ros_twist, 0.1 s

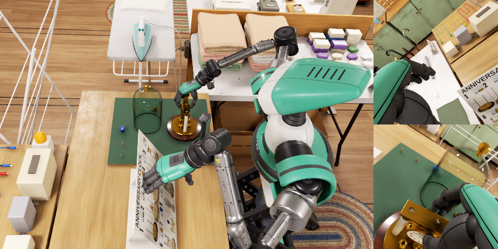R 341 -390 165, 2 16 -99, 100 0 2, 33, tips 15 23 124, 24 71 125, 6 71 125, -10 42 56, -22 42 51. L 436 240 492, 0 0 -100, -100 0 0, 96, tips 15 12 123, 21 -106 124, 4 -106 125, -13 -107 122, -28 -104 102. Base. Camera 473 801 1336, -8 -67 -73, -100 4 7

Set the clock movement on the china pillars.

right_twist: {linear: {x: 0.001, y: 0.001, z: -0.026}, angular: {x: 0.00, y: 0.00, z: 0.00}}
right_gripper: {position: 0.018}
right_thumb: {thumb_x: 0.000, thumb_y: -0.090, thumb_z: 0.020}
right_index: {index_x: 0.010, index_y: 0.050, index_z: 0.010}
right_middle: {middle_x: 0.000, middle_y: 0.030, middle_z: 0.010}
right_ring: {ring_x: 0.000, ring_y: 0.000, ring_z: 0.000}
right_little: {little_x: 0.000, little_y: 0.000, little_z: 0.000}
left_twist: {linear: {x: 0.000, y: 0.000, z: 0.000}, angular: {x: 0.00, y: 0.00, z: 0.00}}
left_gripper: {position: 0.096}
left_thumb: {thumb_x: 0.000, thumb_y: 0.000, thumb_z: 0.000}
left_index: {index_x: 0.000, index_y: 0.000, index_z: 0.000}
left_middle: {middle_x: 0.000, middle_y: 0.000, middle_z: 0.000}
left_ring: {ring_x: 0.000, ring_y: 0.000, ring_z: 0.000}
left_little: {little_x: 0.000, little_y: 0.000, little_z: 0.000}
cmd_vel: {linear: {x: 0.000, y: 0.000}, angular: {z: 0.00}}
